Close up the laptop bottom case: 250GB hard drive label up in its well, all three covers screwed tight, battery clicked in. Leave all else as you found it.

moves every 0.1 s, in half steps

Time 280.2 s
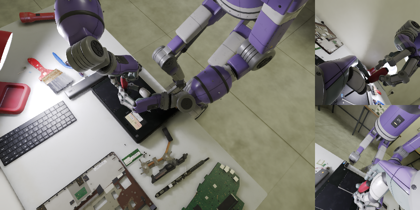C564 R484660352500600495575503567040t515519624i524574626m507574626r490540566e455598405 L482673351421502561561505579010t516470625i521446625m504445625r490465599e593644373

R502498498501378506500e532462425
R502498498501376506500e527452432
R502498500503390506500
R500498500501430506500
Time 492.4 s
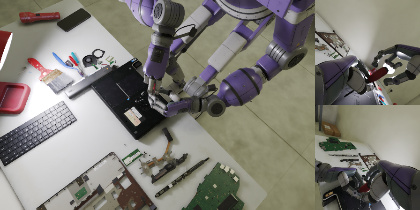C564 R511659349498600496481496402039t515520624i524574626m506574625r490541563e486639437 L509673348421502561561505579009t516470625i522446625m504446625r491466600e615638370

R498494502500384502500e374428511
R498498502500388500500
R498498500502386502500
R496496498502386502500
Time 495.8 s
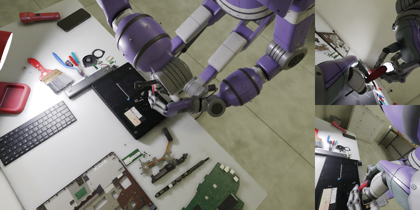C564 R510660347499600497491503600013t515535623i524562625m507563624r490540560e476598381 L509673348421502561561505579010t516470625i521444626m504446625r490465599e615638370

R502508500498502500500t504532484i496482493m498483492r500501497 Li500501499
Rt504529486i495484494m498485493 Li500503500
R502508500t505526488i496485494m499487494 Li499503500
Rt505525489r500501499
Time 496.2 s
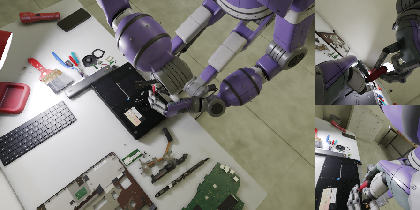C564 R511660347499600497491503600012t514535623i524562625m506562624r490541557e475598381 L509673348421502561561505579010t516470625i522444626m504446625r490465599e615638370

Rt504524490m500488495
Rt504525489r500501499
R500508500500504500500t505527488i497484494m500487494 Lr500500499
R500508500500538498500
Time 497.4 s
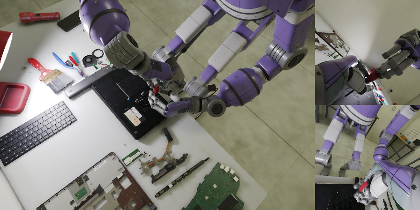C564 R510660348499600496600501508012t515535623i523563625m505561624r490543556e457608411 L509673348421502561561505579009t516470625i521446625m504446625r490466599e615638370

R498508504499618494500 Lr500499500
R500508504499618494500
R502508504499616494500 Lr499499500
R504508504498618496500
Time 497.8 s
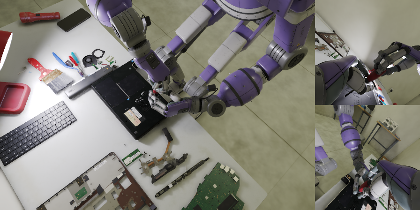C564 R510660348500600496571497430012t515535623i523563625m505561624r490543556e456615430 L509673348421502561561505579009t516470625i521446625m504446625r490465599e615638370

R502508502498618496500 Lr499501500
R502508500498618496500 Lr500501500
R502508500498618496500 Lr501502501
R502508500498622496500 Lr502501501
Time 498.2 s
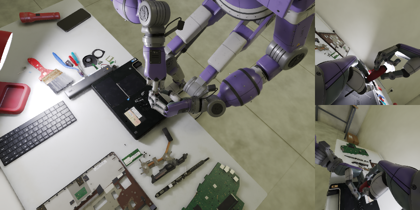C564 R511660348500600496506496400012t515535623i523563625m505561624r490543556e472631437 L509673348421502561561505579009t516470625i521446625m504446625r490466599e615638370

R500508500500622496500t504528487e628568469 Lr502500501
R500506500500622498500e628550451 Lr501499501
R502506500500616498500 Lr500498500
R504506502500582498500 Lr499498500
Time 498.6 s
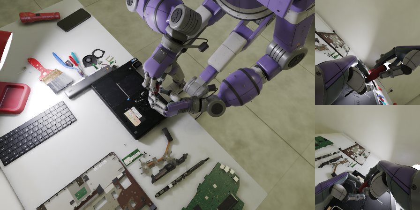C564 R511660348500600495427496431012t514535623i523563625m505561624r490543556e499643427 L509673348421502561561505579009t516470625i521445625m504446625r492466600e615638370

R502506502502534500500 Li501501500r498498499
hold
Lr499500500
R500500500500500500500 Li499500500r500501501
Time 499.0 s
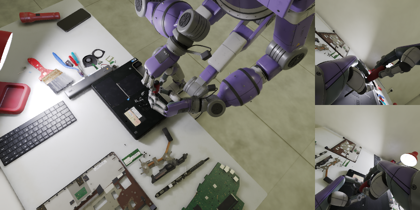C564 R511660348499600495412497452012t514535623i523563625m505561624r490543556e504643425 L509673348421502561561505579009t516470625i522446625m504446625r490464599e615638370

hold
Lr501501500
Rt503528487 Lr501502500
Rt503527488i498482493 Lr502502499
R500502500t501513495i499491497m501494497
R500506500t501500500i499500500m500499500
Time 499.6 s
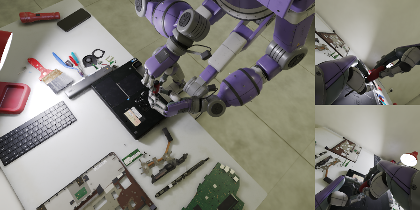C564 R511660348499600495412497452012t514535623i523563625m505561624r490543556e504643425 L509673348421502561561505579009t516470625i521445625m504446625r491467599e615638370

R500506502502498500500t500499500i499501500m500501500 Lr499499500
R500506502t500499500i500502500m499502500
R500504500500498500500t500499500i500502500m500503500 Lr498498501
R500502500500498500500t500497500i500503500m500504500 Lr499499501
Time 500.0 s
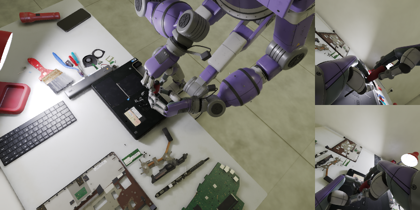C564 R511660348499600496413497451017t514532623i523565625m504563624r490543556e503643426 L509673348421502561561505579009t516470625i521445625m504446625r491466599e615638370

R500498502500470502500t501489500i500510500m501509500r500499504
R498494502500430504500t501489501m501509501r500498506e426486537
R496492502500402504500t501491501i501505500r500497507
R496492502502388504500t500496501r500499506e379456548
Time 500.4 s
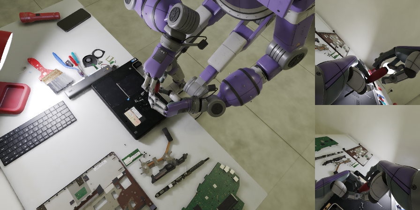C564 R511660349498600496442495419037t515521624i523575625m505573625r490540561e491641432 L509673348421502561561505579009t516470625i521445625m504446625r490465599e615637370

R498492502502386504500m501501500r500500504e376442538
R500496502502384502500e379428524
R500498502500388500500r500500501
R498498500500386500500
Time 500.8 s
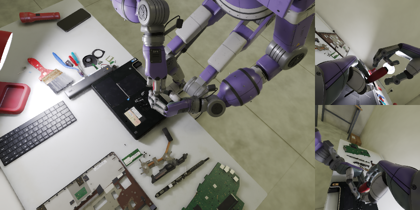C564 R511659349498600496522496402039t515519624i524574625m506574625r490540565e466627437 L509673348421502561561505579009t516470625i521445625m504446625r490465599e615638370

R498498500500388502500
R496498498500386502500
R496498498502388502500
R498498498502388502500
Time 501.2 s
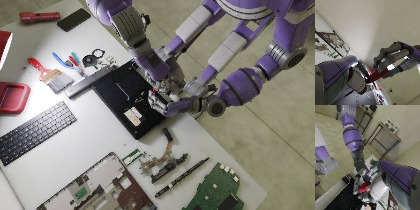C564 R510659349499600495580498440039t515519624i524574625m506574625r490540566e454612426 L509673348421502561561505579009t516470625i521445625m504446625r490465599e615638370

R500498498502384502500
R500498498502386502500
R502498496502384504500
R502498498502386504500
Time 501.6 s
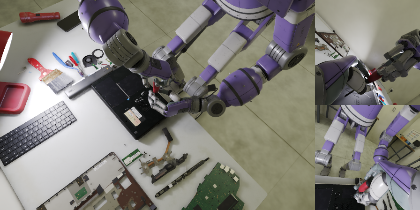C564 R510659349500600495595501530039t515519624i524574625m506574625r490540566e458606406 L509673348421502561561505579009t516470625i521445625m504446625r490465599e615638370

R502498498504388504500
R502500498503386506500
R502500498501386506500e552466421
R502498500501386506500
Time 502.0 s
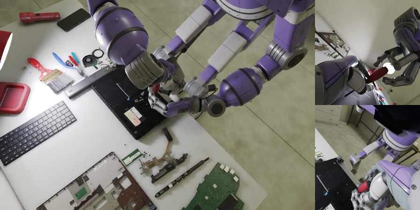C564 R510659348500600496544503590039t515519624i524574625m506574625r490540566e468600388 L509673348421502561561505579009t516470625i521445625m504446625r490465600e615638370

R500498500501384506500
R502500500501386506500
R502500498502412504500
R502500500500446504500e515500489
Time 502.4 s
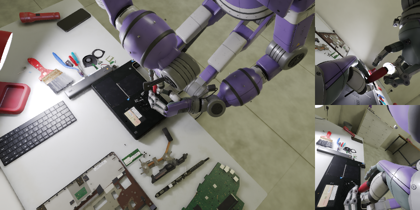C564 R511659348500600497468503595039t515519624i524574625m506574625r490540566e476595380 L509673348421502561561505579009t516470625i521445625m504446625r490465600e615638370

R500500500500478502500
R500500500
hold
hold
Rt500501500
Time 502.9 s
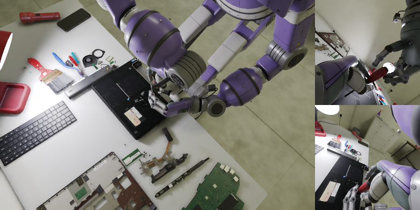C564 R511659348499600497459502591039t515519624i524574625m506574625r490540566e477596380 L509673348421502561561505579009t516470625i521445625m504446625r490465599e615637370

R502500496t500506500i500495500m500494500
R505502494t500512500i500489500m500488500
R505504494t500512500i500489500m500488500
R502504496t500504499i500499500m500498499
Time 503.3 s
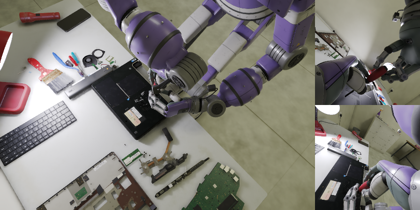C564 R511659348499600497459502591020t515529625i524565625m506565626r490540566e478596379 L509673348421502561561505579009t516470625i521445625m504446625r490465599e615637370

R500504496t502515495i499495498m499494497r500500498 Lr501500500
R500504498500502500500t503528487i498488495m499487493r500500497
R500506500t505536481i497481493m499481491
Rt504533483r500500497
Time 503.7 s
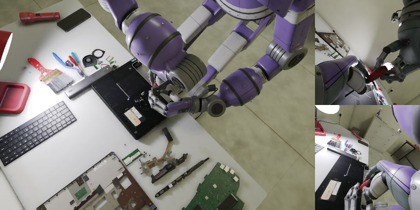C564 R511660347499600497460502592012t517536622i523563624m506564624r490540563e478597379 L509673348421502561561505579009t516470625i521445625m504446625r491465599e615637370

R500506500t503533483i497481493m499479491r500500497 Lr500501500
R500506500498502500500 Lr499501500
R502506500r500500497
Rm502481491 Lr499500501
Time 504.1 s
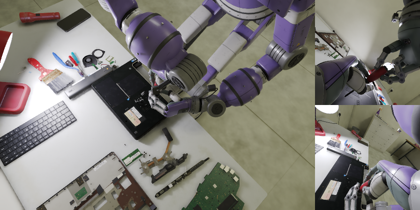C564 R511660347499600496461503592011t517536622i522562624m502562624r490540560e478597379 L509673348421502561561505579009t516470625i521445625m504446625r490466599e615637370

Lr499499501
R502506500500502500500t502533482r500501498 Lr500498502
Lr500497502
Lr501496502
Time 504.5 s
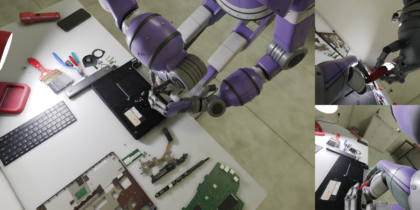C564 R512660347499600497461503592011t517536622i522562624m503562624r490541557e478597379 L509673348421502561561505579009t516470625i521445625m504446625r490465599e615637370

Rt500533483r500501499
hold
R500506500500508498500 Lr500499502
R498506502500546498500t500532483r500501499 Lr500501502
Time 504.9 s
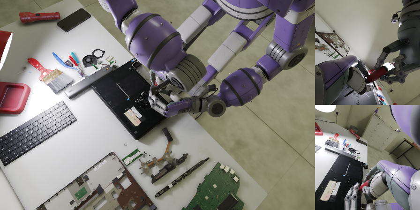C564 R512660347499600497467503594011t517536622i522562624m503562624r490542556e478597379 L509673348421502561561505579009t516470625i521445625m504446625r491464600e615637370

R496506502498586496500 Lr499502502
R494508501498606496500e464520537 Lr499503501
R494508501499614494500e451512545 Lr499503500
R496506502499614494500t499532484m502480490e448518559 Lr499501499
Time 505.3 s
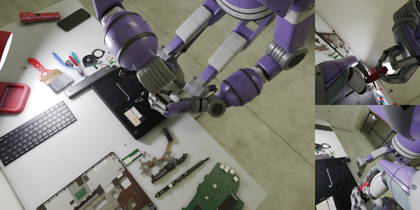C564 R511660347499600496532504595011t516536622i522562624m503562624r490543555e471601386 L509673348421502561561505579009t516470625i521445625m504446625r490467600e615637370

R496506504501614494500 Lr499499498
R496508504501612494500 Lr500497498
R498508504498612496500 Lr501495499
R497508506498612496500t500531484i499484494m501481490 Lr501495501
